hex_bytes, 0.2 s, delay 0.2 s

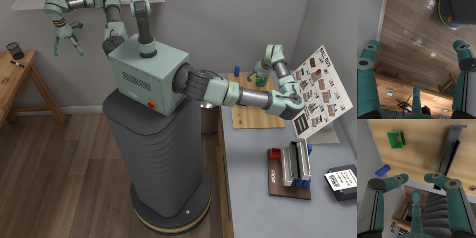R 331 1032 1103, -16 94 31, -50 19 -84, 37, tips 0 -27 146, 22 13 147, -23 13 147. L -641 891 1269, 0 100 0, 81 0 -58, 142, tips 0 82 147, 71 -41 147, -71 -41 147. Base. Camera 1170, -5 77 64, 100 7 0

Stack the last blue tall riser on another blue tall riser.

63C6E091E85082490CBE5800800800800800800800800800800800800800800800000800800800800800800800800800800800800
